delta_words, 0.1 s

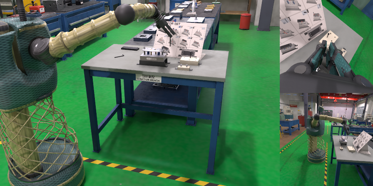R 222 472 2038, 64 77 9, 14 0 -99, 10. Base. Camera 706, -1 42 91, 100 3 0

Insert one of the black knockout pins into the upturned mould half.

R left 48 up 17 away 8 tipaway 0 close 10 B500500500
